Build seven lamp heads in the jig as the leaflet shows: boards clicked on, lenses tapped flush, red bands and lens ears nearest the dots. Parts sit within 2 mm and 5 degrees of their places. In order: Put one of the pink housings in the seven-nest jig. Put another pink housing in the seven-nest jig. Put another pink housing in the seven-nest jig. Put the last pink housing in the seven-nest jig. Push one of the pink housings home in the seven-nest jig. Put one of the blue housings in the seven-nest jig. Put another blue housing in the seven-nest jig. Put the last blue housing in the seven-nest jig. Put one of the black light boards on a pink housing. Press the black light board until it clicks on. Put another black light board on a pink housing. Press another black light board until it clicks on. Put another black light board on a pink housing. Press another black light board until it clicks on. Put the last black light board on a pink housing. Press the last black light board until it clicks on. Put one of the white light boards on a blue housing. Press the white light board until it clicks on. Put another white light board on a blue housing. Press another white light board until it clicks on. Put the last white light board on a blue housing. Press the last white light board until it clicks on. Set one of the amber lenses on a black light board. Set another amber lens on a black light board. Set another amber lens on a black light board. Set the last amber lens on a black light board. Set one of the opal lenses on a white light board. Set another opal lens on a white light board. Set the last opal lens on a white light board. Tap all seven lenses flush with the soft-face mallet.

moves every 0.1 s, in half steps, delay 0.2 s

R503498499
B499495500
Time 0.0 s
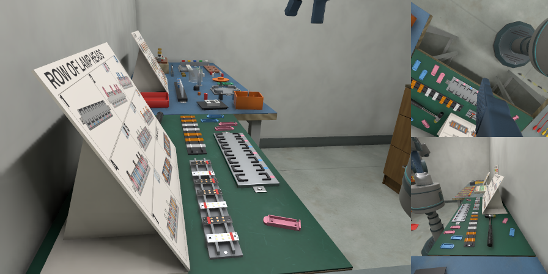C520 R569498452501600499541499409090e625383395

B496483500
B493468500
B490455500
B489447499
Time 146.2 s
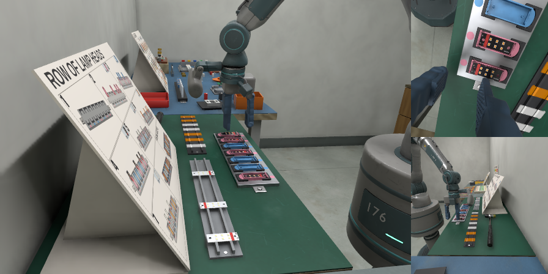C520 R520571460501599513401503486049e584440428

R474490466480500515500
R485492478487500510500
hold
hold
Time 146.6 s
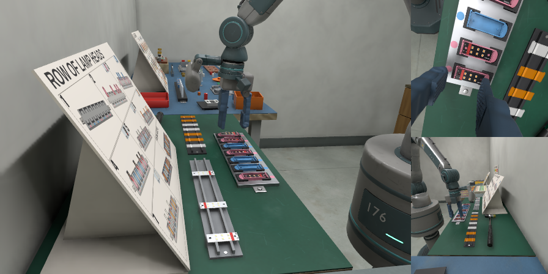C520 R515569454492600501401492486049e585440429

hold
R508498497486500495500
R517500496473500487500
R529502495452498479500
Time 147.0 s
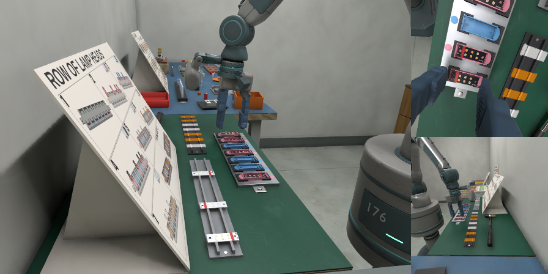C520 R514569453490599498402490486049e585440430

R535502490437496473500
R529498492440494476500
R521500493456494484500
R515508494477498492500
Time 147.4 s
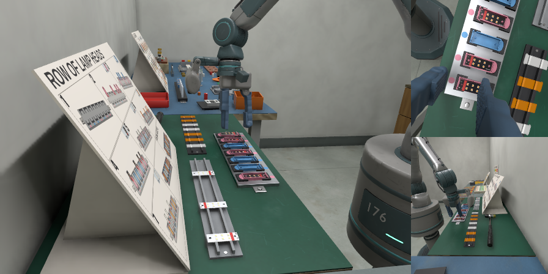C520 R519569452506593463401500486049e578448442

R509518497492500497500
R504524499
R502524498
R502526498
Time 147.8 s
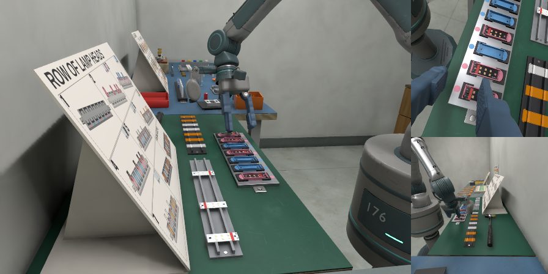C520 R521571451511586451401503484049e576452446

R502522498
R502504498
R502488498
R502486498
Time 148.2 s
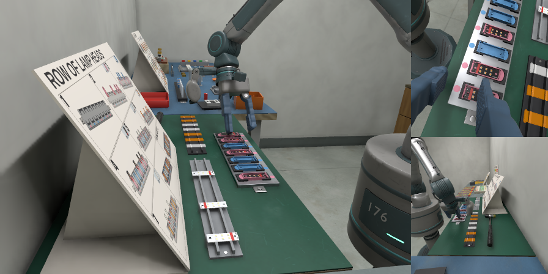C520 R521571451511586450401503484049e575453446

hold
R504494499
hold
hold
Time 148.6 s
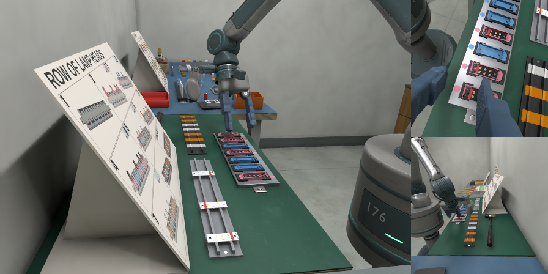C520 R521570451511586451401504484049e576452446

hold
R496496501511502506500
R487494504526504512500
R477492505550504520500
R471492508565504526500
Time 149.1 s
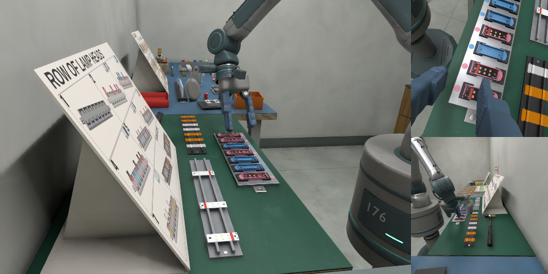C520 R521570451510588453401503484049e577451445

R473490506559504526500
R479490505542502520500
R489494505521500510500
hold
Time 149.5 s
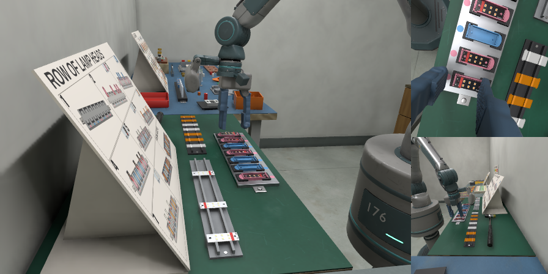C520 R515569453494599488401493486049e584441432

hold
R504498498502500500500
hold
hold
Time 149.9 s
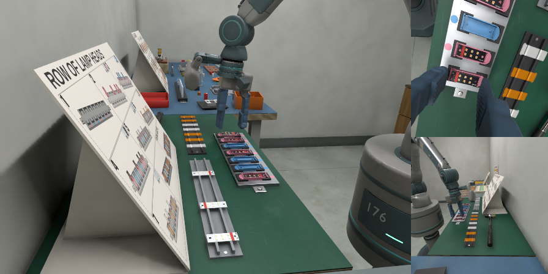C520 R514569454490599498402489486049e586439429

R511498511507500495500
R522498524515500489500
R529498533520502486500
R530498536522502485500
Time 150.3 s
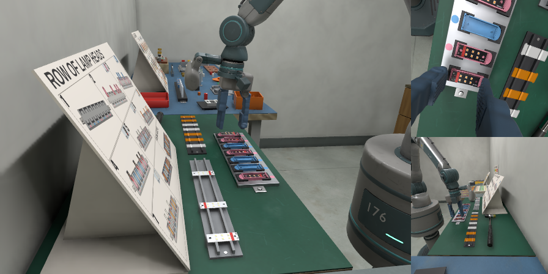C520 R514569454491600500402491485049e586439429

R523500527515502490500
R510502512
R506506503
R502510500
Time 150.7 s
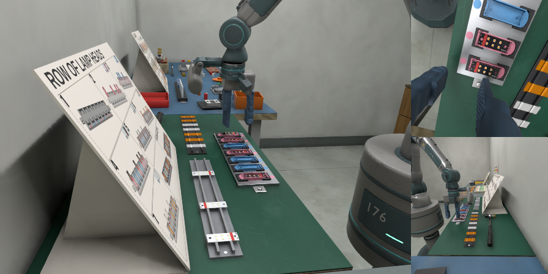C520 R519569461500599513401502486049e585440428

R502512498
R502508498
R502504498
hold
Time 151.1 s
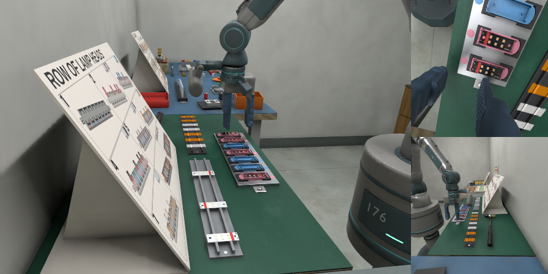C520 R520571461500599513401502486049e584441429

R502500498
R503498494
hold
R503496494
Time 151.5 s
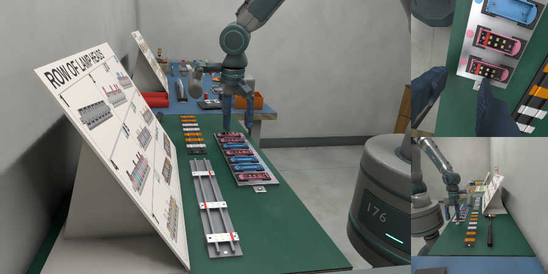C520 R520572461500599513401502486049e583441429

hold
hold
R502498500
R502496502
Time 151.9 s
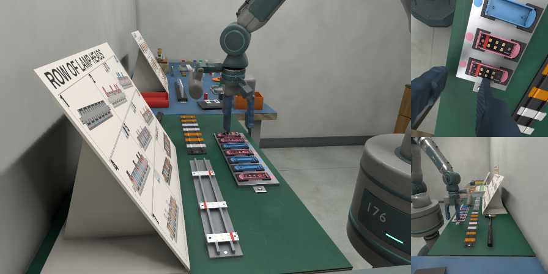C520 R520572460500599513401502486049e583441428

R502490500
R500484498
R490482484493500505500
R480486473484498512500
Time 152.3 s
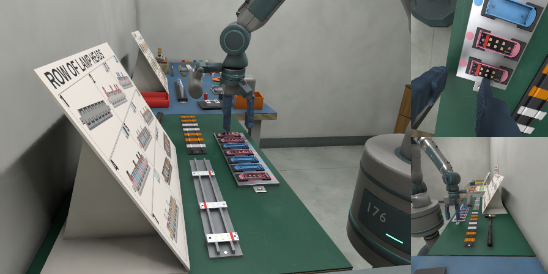C520 R520572461500599513401502486049e583441429

R475488466478498515500
R476490467478498515500
R485492478487500510500
hold
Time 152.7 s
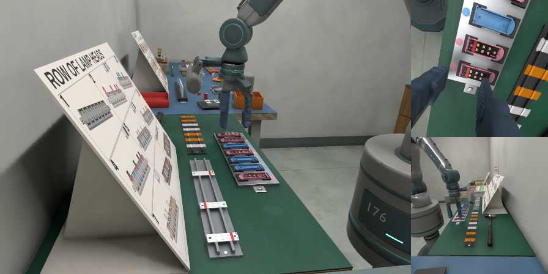C520 R515569455493600502401493485049e585440429

hold
hold
R509498511507500495500
R518498524515500489500
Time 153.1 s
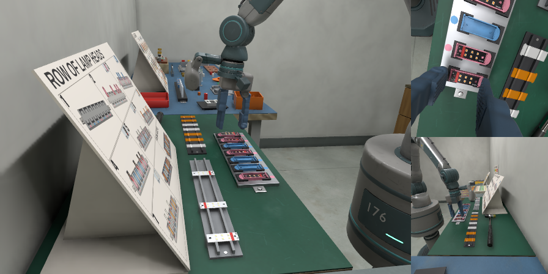C520 R514569453490599498402490486049e586439429

R525498533520500486500
R528498536522502486500
R521500525515502490500
R508500511
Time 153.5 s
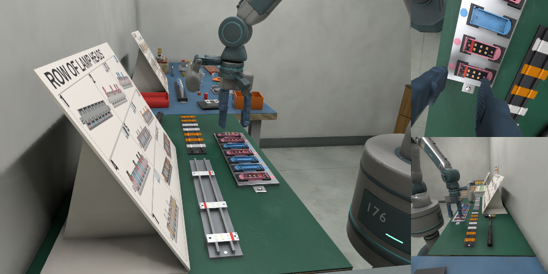C520 R517569457496600506401497485049e585440428

R502504502502500498500
R502510500
R502512498
R502508498
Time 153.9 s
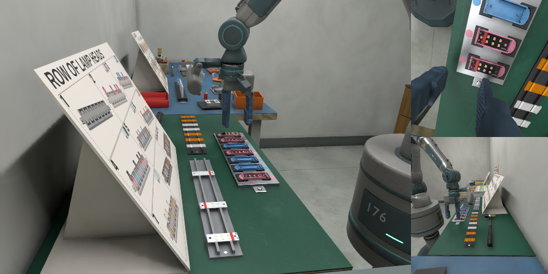C520 R519570461501599513401503486049e584440428

R502504498
hold
R503498496
R503498494
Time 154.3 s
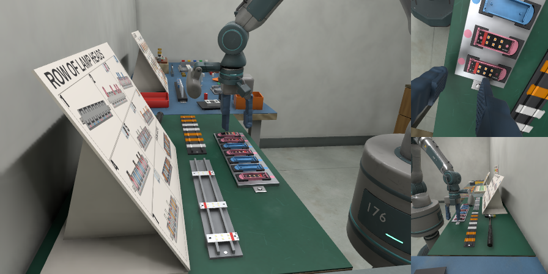C520 R519572461501599513401503486049e583441429

R503498492
R505498493
R503496494
R503496496
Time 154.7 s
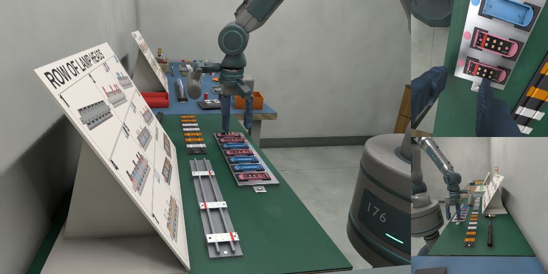C520 R519572460501599513401503486049e583441428

hold
R502496500
R502490502
R500484500500500502500
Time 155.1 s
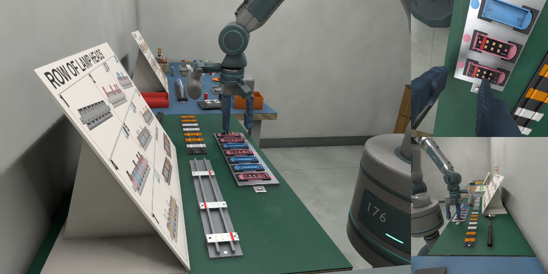C520 R519572459501599513401503486049e583441428

R494484487491500507500
R484488473484498512500
R478490469480498515500
R478490471480498515500
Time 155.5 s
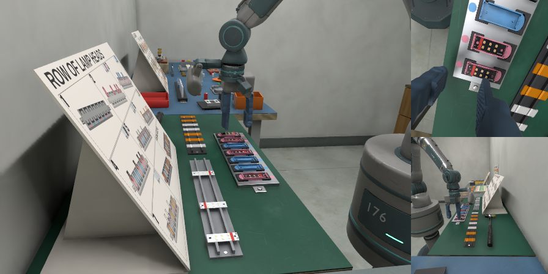C520 R518570458498600509401499486049e584440428

R486492482487500510500
hold
hold
hold
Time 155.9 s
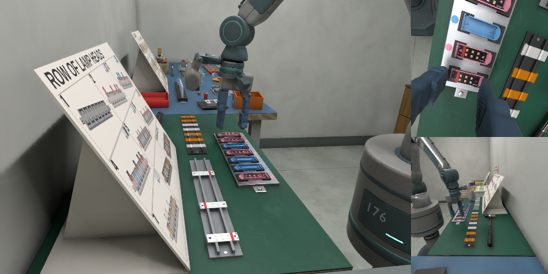C520 R514569453490599499402490486049e586439429

R508498499486500495500
R516500498471500487500
R526502497450498479500
R535502494437494473500
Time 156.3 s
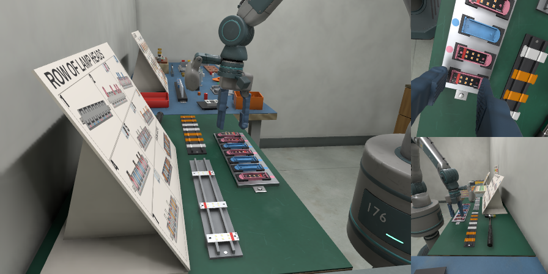C520 R515569453492599493401491486049e585440430

R531500494440494477500
R521500495458496484500
R513504494479498491500
R507508497492498497500
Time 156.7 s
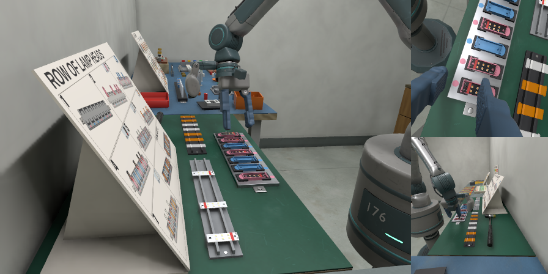C520 R520569452509589456401502485049e578449443

R504506499
R504504501
R502500498
R503500496
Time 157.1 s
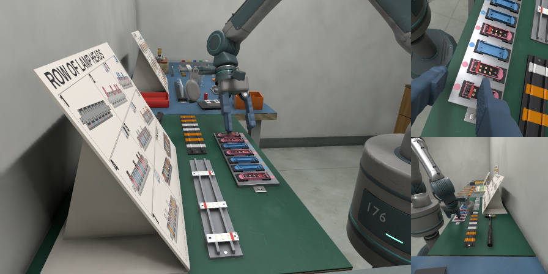C520 R521571452511586450401503483049e575453446

R503500494
hold
hold
R503500496
